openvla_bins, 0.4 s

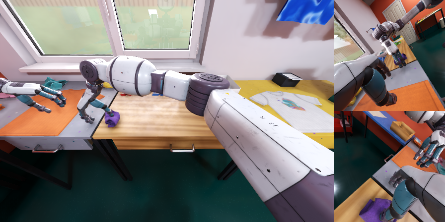R -354 32 593, 20 70 68, -96 28 0, 91, tips 21 1 153, 30 113 155, 6 112 155. L -585 -22 576, 32 64 70, -91 42 3, 60, tips 21 -18 153, 29 -98 155, 5 -98 155. Base. Head 0 42. Camera 1221, 0 -74 -67

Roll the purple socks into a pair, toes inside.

120 128 126 123 107 154 193 128 129 128 128 128 128 128 128 128 128 128 128 128 128 128 130 128 128 128 128 128 128 128 128 128 128 128 128 128 128
